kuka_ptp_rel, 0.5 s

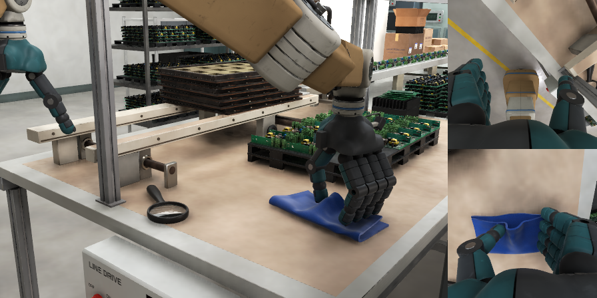R joints 27 52 41 -133 82 -61, 467 -689 33, 1 -1 -100, -85 -52 0, 75, tips 0 -53 180, 43 49 183, 14 49 183, -14 49 183, -43 49 183. L joints 58 -12 53 1 -107 115, 616 -25 164, 0 0 -100, 0 -100 0, 156, tips 0 97 180, 43 -93 183, 14 -93 183, -14 -93 183, -43 -93 183. Torso joints 569. Camera -395 -387 395, 96 -7 -28, -7 -100 0

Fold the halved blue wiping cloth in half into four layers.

R: PTP_REL {A1 1.00, A2 -0.30, A3 -1.19, A4 -0.56, A5 0.03, A6 0.09}
R: GRIP(99.2)
R: SET_thumb({thumb_x 0.0, thumb_y -9.4, thumb_z -0.8})
R: SET_index({index_x 0.0, index_y 7.0, index_z -0.4})
R: SET_middle({middle_x 0.0, middle_y 7.0, middle_z -0.4})
R: SET_ring({ring_x 0.0, ring_y 7.0, ring_z -0.4})
R: SET_little({little_x 0.0, little_y 7.0, little_z -0.4})
